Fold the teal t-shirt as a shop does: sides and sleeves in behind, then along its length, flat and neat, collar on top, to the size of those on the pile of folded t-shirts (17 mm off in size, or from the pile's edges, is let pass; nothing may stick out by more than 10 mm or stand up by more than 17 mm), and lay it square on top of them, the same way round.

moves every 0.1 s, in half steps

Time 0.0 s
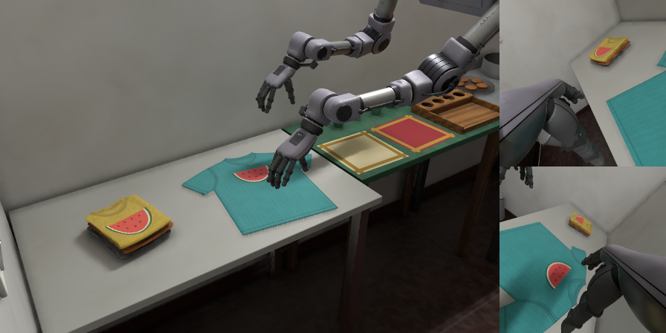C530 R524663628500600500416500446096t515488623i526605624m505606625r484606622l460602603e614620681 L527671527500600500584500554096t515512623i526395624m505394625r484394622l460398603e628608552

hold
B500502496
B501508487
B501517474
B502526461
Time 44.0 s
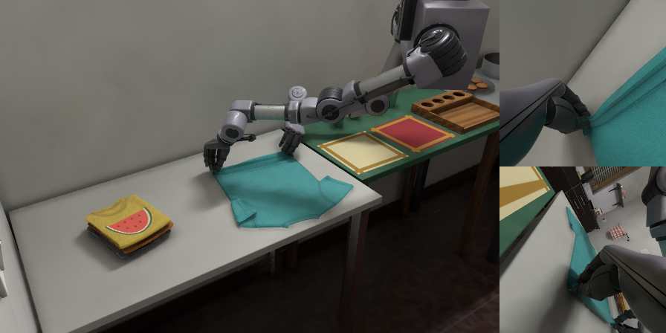C530 R534713634460586469526478406000t512543625i521551626m505553627r489547622l472548610e621681675 L469713605483597484546494412000t514458625i521444627m505448627r489453622l472451609e563644584

Rt506526487i499487494m500495496r499508501l499505501 Lt504472486i499515493m500505495r499493501l499494501
Rt503497498i501509500m500511499r498518501l496520501 L498500500500500498500t501502497i501495498m500489498r498479502l496482501
Rt503476500i502521501m500520500r498526500l494527500 Lt501524500i502481500m500478499r497470501l494472500
Rt503472500i502525499m500517499r498519500l495522499 L498498500t501528500i502482499m500482499r498481499l496481499
Ri502520499m500516500r499509499l498510499 Lt500525500i502483499m500484500l498491499
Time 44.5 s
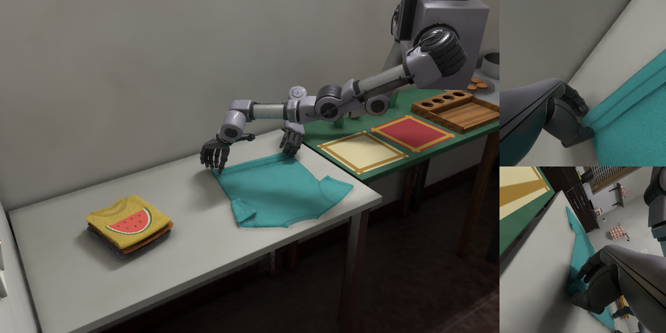C530 R534713634460586469526478406036t515521624i523572626m505571626r487572623l466575610e621681675 L468713605484597484546493412037t515480625i523427626m505428625r487426623l466426610e562642584

Rt500491500i501509499m500508499r499506499l499504499 Lt500509499i501494499m500493500r500496498l499496499
Ri500502500m500504500 Lt500501500i500498500
Rt500501500
Lr500499500
Lt500499500
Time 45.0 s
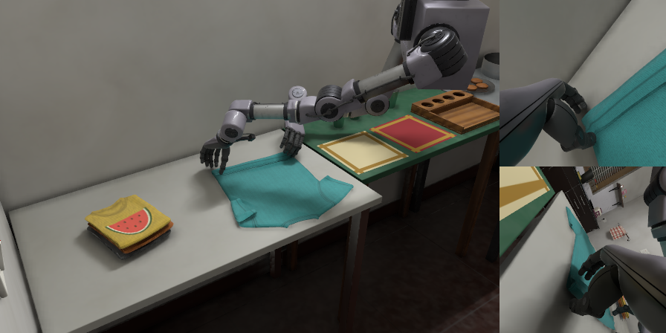C530 R534713634460586469526478406045t515517624i523577625m505577625r487577622l466577609e621681675 L468713605484597484546493412046t515484624i523423625m505423625r486423621l466423609e562642584

hold
R500498500
hold
L500498500
hold
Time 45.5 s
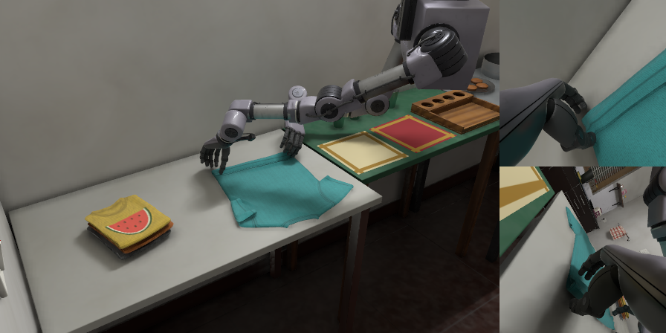C530 R534713634460586469526478406045t515517624i523577625m505577625r487577622l466577609e621681675 L468712605484597484546493412046t515483624i523423625m505423625r486423621l466423609e562642584

hold
R500498500
hold
L500498500
hold
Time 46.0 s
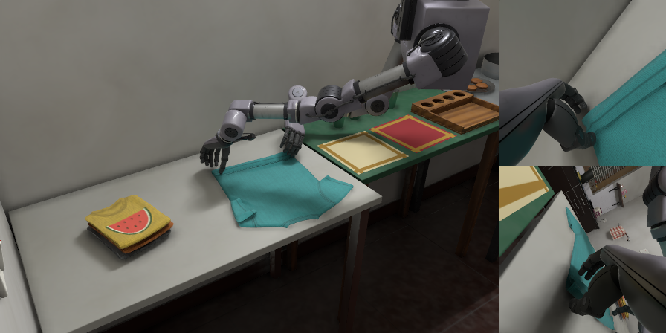C530 R534712634460586469526478406045t515517624i523577625m505577625r487577622l466577609e621681675 L468712605484597484546493412046t515483624i523423625m505423625r486423621l466423609e562643584

R500498500
hold
hold
hold
hold
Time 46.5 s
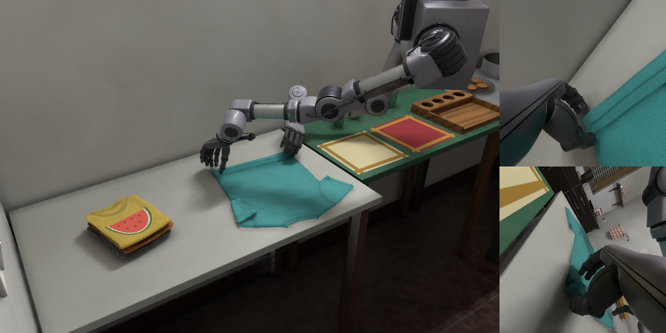C530 R534712634460586469526478406045t515517624i523577625m505577625r487577622l466577609e621681675 L468712605484597484546493412046t515483624i523423625m505423625r486423621l466423609e562643584

R502500496502500500500 L502500496502500502500
R503500492506500500500 L503498492506500504500
R505500488508500501500 L505500488508500505500
R505500488508502503500 L505500488508500505500
R505498490510502503500 L505500490508500505500
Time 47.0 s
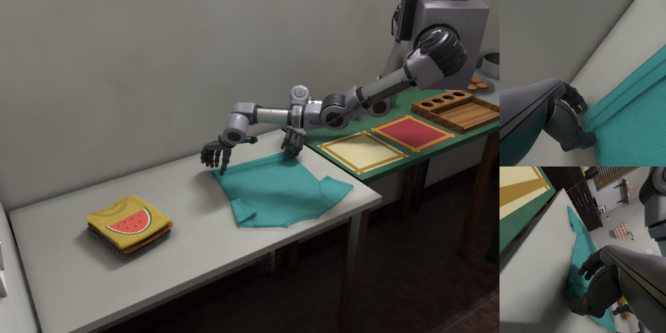C530 R535712632458587474525484405045t515517624i523577625m505577625r487577622l466577609e623681673 L469712603480597489546500411046t515483624i523423625m505423625r486423621l466423609e566649582

R503498492510502501500 L505500492508500505500
R502500494510500501500 L503500492510500505500
R502500496510500503500 L502500494510500505500
R502502496510500503500 L502504496510500505500
R502506498510500501500 L502506500511500507500
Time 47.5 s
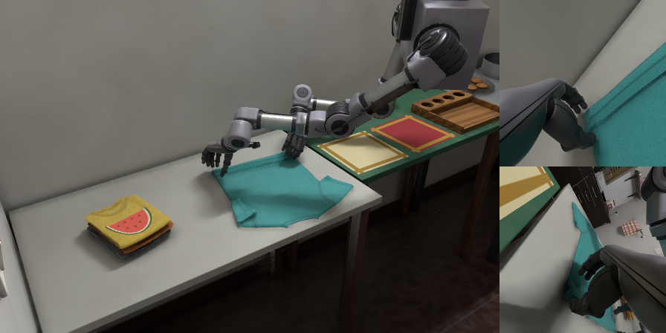C530 R536713631456588482525493403045t515517624i523577625m505577625r487577622l466577609e624682669 L470712602475597498546510412046t515483624i523423625m505423625r486423621l466423609e569654579

R500510500510500501500 L502508500512500507500
R500510500510500503500 L500506500513500509500
R498506502 L498504500511500509500
R498502504506500502500 L500504504509500507500
R495500512 L497500510507500508500
